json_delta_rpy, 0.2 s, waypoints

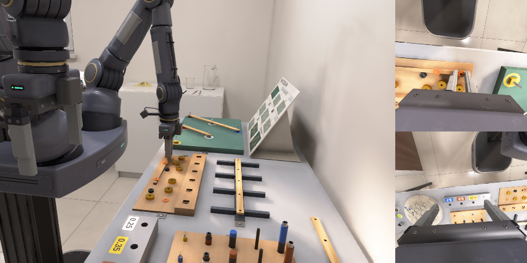R 269 -421 255, 0 0 -100, 0 100 0, 110. L 321 137 27, 0 0 -100, -2 100 0, 17. Base. Camera 538 -801 430, -12 94 -31, 99 13 4

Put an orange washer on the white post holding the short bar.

{"right": {"position": {"x": 0.0, "y": 0.0, "z": 0.1}, "rotation": {"roll": 0.0, "pitch": -0.1, "yaw": 0.0}}, "left": {"position": {"x": 2.2, "y": 4.1, "z": 25.4}, "rotation": {"roll": -0.1, "pitch": -0.1, "yaw": 0.0}, "grip": 0.00}}
